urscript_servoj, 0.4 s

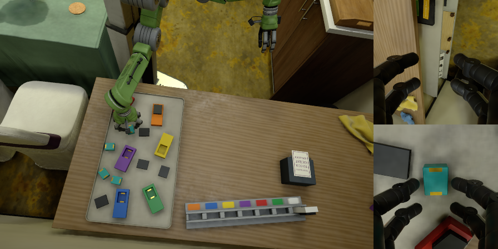R joints 80 -53 83 70 44 -125 103, 129 -479 36, 0 0 -100, -76 -65 0, 38, tips 18 -27 147, 18 27 146, -18 27 146, -18 -27 147. L joints -1 -25 83 62 58 -119 -20, 547 114 190, 37 -31 -88, -31 85 -43, 42, tips 19 29 147, 18 -29 147, -18 -28 147, -18 29 147. Torso joints 733. Base. Camera 440 -746 981, -7 38 -92, 90 42 10
servoj([1.4019, -0.9263, 1.4415, 1.2303, 0.7639, -2.1777, 1.7978]) # right
rq_move(178) # right
set_thumb([0.018, -0.027, 0.147]) # right
set_index([0.018, 0.027, 0.146]) # right
set_middle([-0.018, 0.027, 0.146]) # right
set_ring([-0.018, -0.027, 0.147]) # right
servoj([-0.0146, -0.4291, 1.4479, 1.0777, 1.0195, -2.0843, -0.3459]) # left
rq_move(170) # left
set_thumb([0.019, 0.029, 0.147]) # left
set_index([0.018, -0.029, 0.147]) # left
set_middle([-0.018, -0.028, 0.147]) # left
set_ring([-0.018, 0.029, 0.147]) # left
set_torso([0.733])
set_base([0.000, 0.000, 0.0000])

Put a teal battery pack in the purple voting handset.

servoj([1.4021, -0.9128, 1.4080, 1.2281, 0.7396, -2.1377, 1.7733]) # right
rq_move(194) # right
set_thumb([0.018, -0.024, 0.146]) # right
set_index([0.018, 0.024, 0.146]) # right
set_middle([-0.018, 0.024, 0.146]) # right
set_ring([-0.018, -0.024, 0.146]) # right
rq_move(169) # left
set_middle([-0.018, -0.029, 0.147]) # left
set_base([0.000, 0.000, 0.0001])
